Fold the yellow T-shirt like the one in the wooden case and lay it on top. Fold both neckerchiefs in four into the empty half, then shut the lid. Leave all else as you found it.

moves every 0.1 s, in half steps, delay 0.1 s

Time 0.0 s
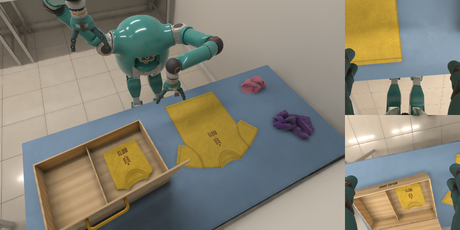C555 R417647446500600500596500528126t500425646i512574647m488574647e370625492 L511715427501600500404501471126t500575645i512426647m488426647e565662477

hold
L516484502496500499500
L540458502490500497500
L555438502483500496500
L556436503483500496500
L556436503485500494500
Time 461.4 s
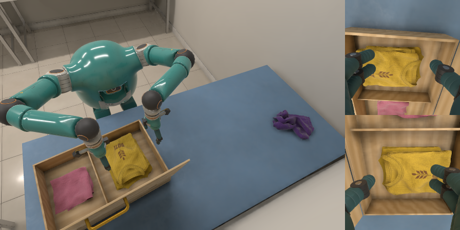C555 R445700337500600500447500585079t500452645i512547646m488547647e376651357 L494701367500600500552500415078t500548646i512453647m488453647e529650435

B504539503
B504539502
B504540502
B504541502
B504541503
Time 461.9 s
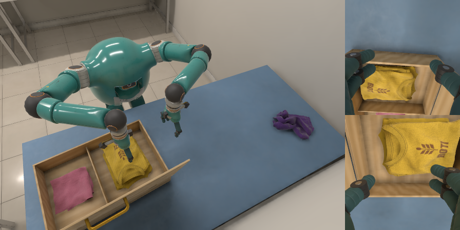C555 R466700346500600500446500584079t500452645i512547646m488547647e397651365 L515701377500600500553500415078t500548646i512453647m488453647e549650445

B504541503
B504540503
B504541502
B504541502
B504541502
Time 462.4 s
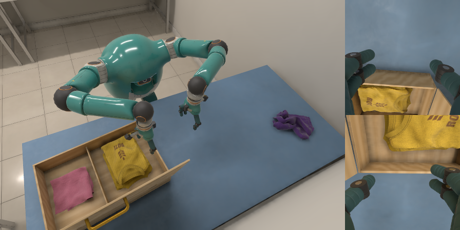C555 R488700356500600500445500584079t500452645i512547646m488547647e418651374 L536701387500600500554500416078t500548646i512453647m488453647e570650455

B504541503
B504541503
B504541503
B504541502
B504540502
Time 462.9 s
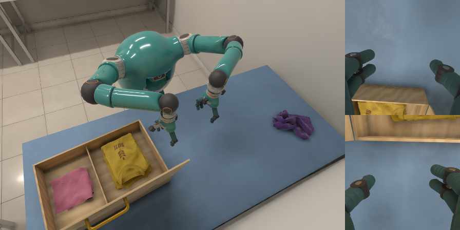C555 R510700366500600500445500583079t500452645i512547646m488547647e440651384 L558701397500600500555500416078t500548646i512453647m488453647e591650466

B504540502
B504540503
B503539503
B503538502
B504538502
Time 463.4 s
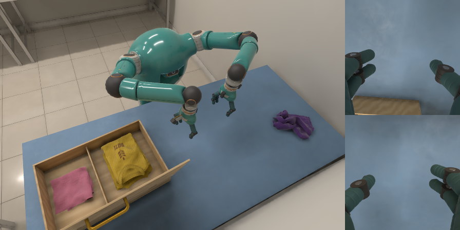C555 R531700376500600500444500583079t500452645i512547646m488547647e460651393 L579701408500600500556500417078t500548646i512453647m488453647e610650477

B504538502
B504537502
B503536502
B503535503
B503534502
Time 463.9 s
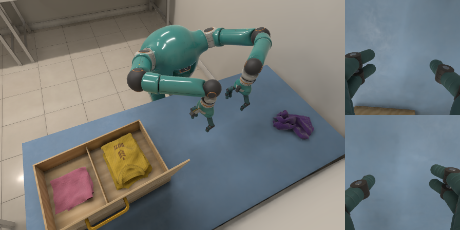C555 R550700385500600500443500582079t500452645i512547646m488547647e479651401 L598701417500600500556500417078t500548646i512453647m488453647e629650486

B504533502
B504533502
B503532502
B503531502
B503530502
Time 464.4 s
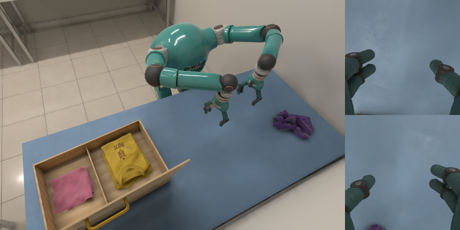C555 R567700393500600500442500582079t500452645i512547646m488547647e496651409 L615701426500600500557500418078t500548646i512453647m488453647e645650495

B503528502
B502527502
B502526501
B502525501
B503524501
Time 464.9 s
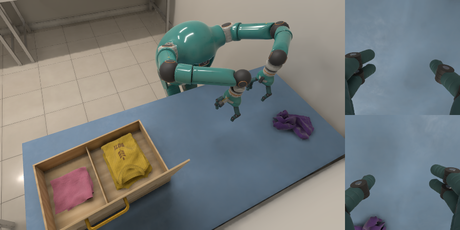C555 R581700400500600500442500581079t500452645i512547646m488547647e510651416 L629701433500600500558500418078t500548646i512453647m488453647e658650503

B503523502
B502521502
B502520501
B502519501
B501517501
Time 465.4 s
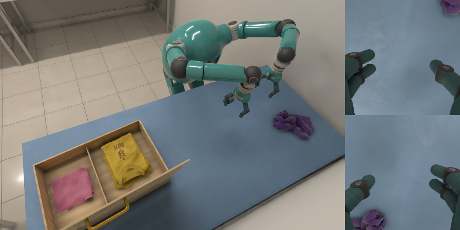C555 R593700406500600500442500581079t500452645i512547646m488547647e521651421 L640701439500600500558500418078t500548646i512453647m488453647e669650509

B501516501
B502514501
B502513501
B501511501
B501510500
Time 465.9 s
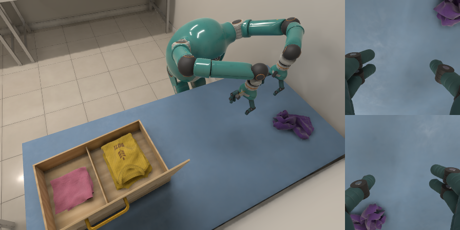C555 R601700410500600500441500581079t500452645i512547646m488547647e528651424 L647701443500600500558500419078t500548646i512453647m488453647e676650513

B501508500
B500507500
B500506501
B500504501
hold
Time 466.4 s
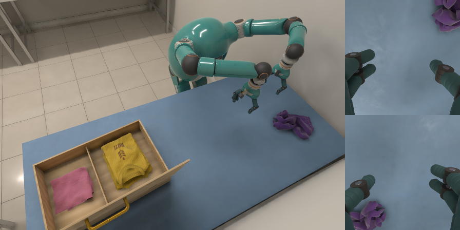C555 R604700412500600500441500581079t500452645i512547646m488547647e532651426 L651701445500600500558500419078t500548646i512453647m488453647e679650515

B500501500
hold
hold
hold
hold
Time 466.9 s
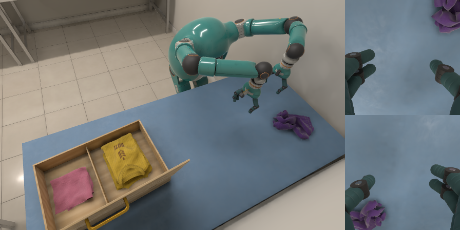C555 R605700412500600500441500581079t500452645i512547646m488547647e532651426 L651701446500600500558500419078t500548646i512453647m488453647e679650515

hold
L507506500498500499500
L514512500497500498500t500499500
L523520499493500495500t500495500i500502500m500502500
L528524498492502494500t500497500m500503500
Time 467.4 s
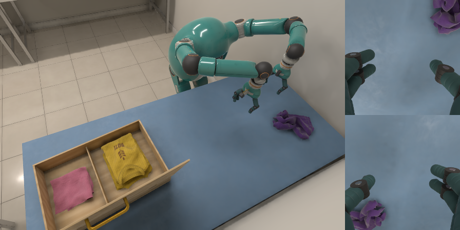C555 R605700412500600500441500581079t500452645i512547646m488547647e532651426 L653703446501600498558498419078t500548646i512453647m488453647e681651516

L534530500490502493500t500494500i500505500m500505500
L537534500489502492500t500499500i500503500m500502500
L542536500487502491500t500495500i500505500m500505500
L544538500487502491500t500488498i500510499m500510499
L546540498487502491500t500498500i500502500m500502500
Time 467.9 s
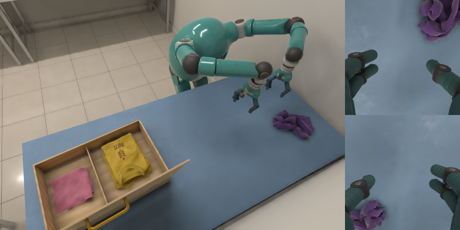C555 R605700412500600500441500581079t500452645i512547646m488547647e532651426 L663712445508599488556485419066t500542646i512459647m488458647e688655522

L546540498487502491500t500494499i500506499m500506499
L544538500487502491500t500504500i500498500m500498500
L542534500487502491500t500502500i500499500m500499500
L534532500490500493500m500499500
L530526499492500494500i500500501
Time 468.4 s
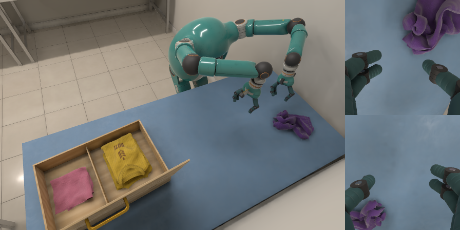C555 R605700412500600500441500581079t500452645i512547646m488547647e532651426 L675722445516596476553471420059t500539645i512462646m488462646e693659528

L523522499493502495500i500501500
L517516500495502497500i500501500
L510508500497500498500
hold
hold
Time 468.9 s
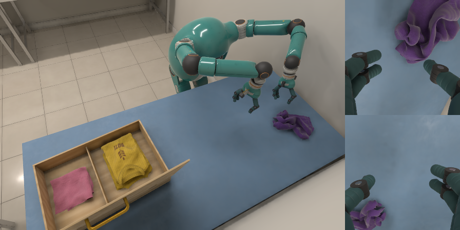C555 R605700412500600500441500581079t500452645i512547646m488547647e532651426 L680726445519594472551466421059t500539645i512462647m488462646e695661531

hold
L498500499500504500500
L498502499501506498500t500499500i500501500m500501500
L498502499501508496500
L500504497502512494500
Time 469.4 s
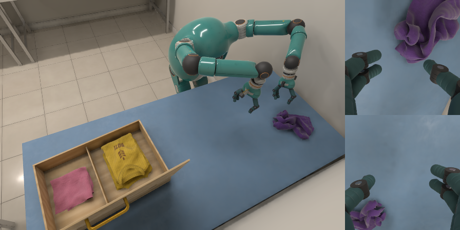C555 R605700412500600500441500581079t500452645i512547646m488547647e532651426 L680726444519594471548465419059t500539645i512463647m488462646e695661530

L498504496502514494500
L498504496502516494500e495492497
L497506498503518492500t500496500i500503500m500503500
L497506498504520491500t500498500i500501500m500502500
L498506496504522491500t500496500i500503500m500503500
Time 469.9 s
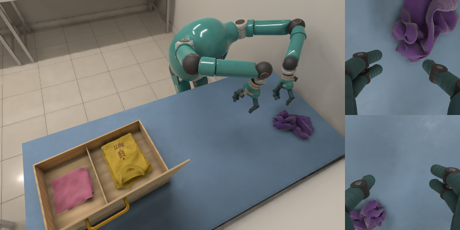C555 R605700412500600500441500581079t500452645i512547646m488547647e532651426 L679728444521593470532465412055t500536645i512464647m488464646e694661529

L498506496504524491500t500499500i500501500m500501500
L496506495503526490500t500501500
L496508495503526490500t500501500m500501500
L499508494504526488500
L499508494504528488500t500499500i500501500
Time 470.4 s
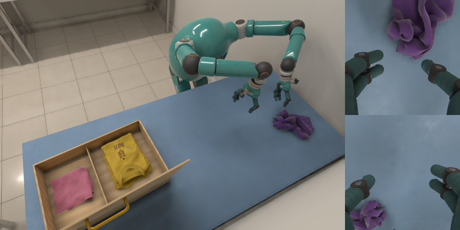C555 R605700412500600500441500581079t500452645i512547646m488547647e532651426 L679730442523592468506466406053t500536645i512465647m488465646e694662528

L496508495504530488500t500496500i500503500m500503500
L496510495507530487500t500498500i500502500m500502500
L496510495507530487500t500496499i500504499m500504499
L497510493505530486500t500499500i500501500m500501500
L497508493505532486500
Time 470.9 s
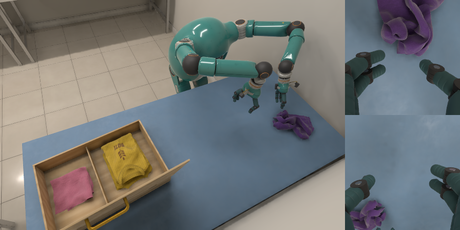C555 R605700412500600500441500581079t500452645i512547646m488547647e532651426 L678732440524591466475472407046t500532645i512469646m488469646e694663527

L496508495505532486500
L496508495504530488500i500501500m500501500
L496508495504530488500i500501500m500501500e497494498
L496508495504530488500t500496500i500503500m500503500e497494498
L497508493504530488500t500498500i500502500m500502500
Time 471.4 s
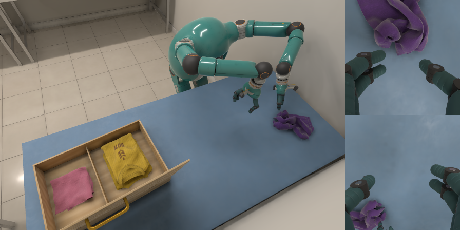C555 R605700412500600500441500581079t500452645i512547646m488547647e532651426 L677734439524589463446480418045t500532645i512469647m488469646e693662526

L499510494505528489500t500496499i500504499m500503499
L499506494504526488500t500499500i500501500m500501500
L498506496504524488500t500500501
L496508495504524491500t500501500
L496506495504522491500
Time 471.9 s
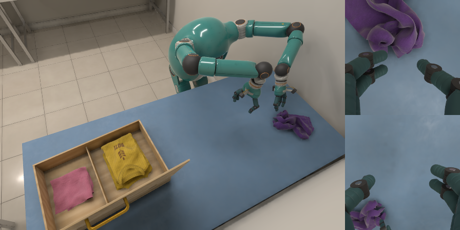C555 R605700412500600500441500581079t500452645i512547646m488547647e532651426 L676736437524589460426490433042t500530646i512471647m488471646e693664525

L498506496503520492500t500499500
L498506496503520492500i500501500m500501500
L500506497503518492500t500500501m500500501
L498504499502514494500t500497499i500504499m500503499
L498504499501512496500t500499500i500501500m500501500
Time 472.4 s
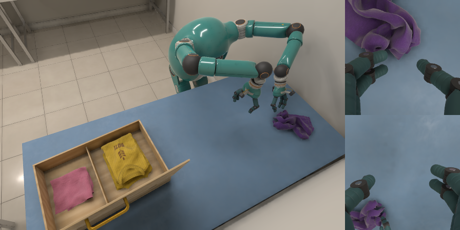C555 R605700412500600500441500581079t500452645i512547646m488547647e532651426 L676738437523588459415497447040t500529646i512472647m488471647e693664525

L500502497501510496500t500501500
L501502498502508497500t500501500
L500502500t500501500
hold
hold
